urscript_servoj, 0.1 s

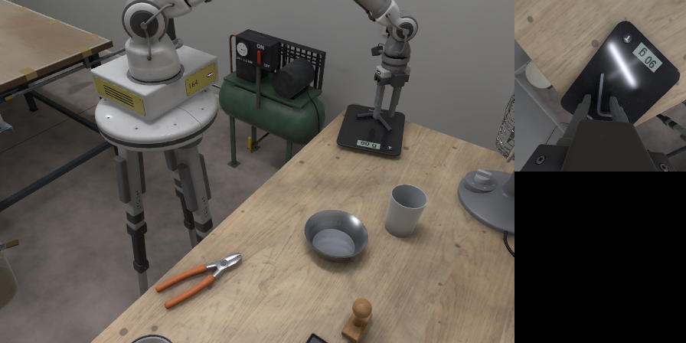R joints -43 60 -12 66 9 53 70, 528 366 50, 4 -3 -100, -62 -78 0, 36. Torso joints 400. Camera 824 -634 670, -45 61 -65, 80 60 0
servoj([-0.7519, 1.0555, -0.2049, 1.1564, 0.1595, 0.9332, 1.2256])
rq_move(142)
set_torso([0.400])

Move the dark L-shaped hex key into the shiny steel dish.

servoj([-0.7539, 1.0206, -0.2089, 1.1563, 0.1552, 0.9690, 1.2263])
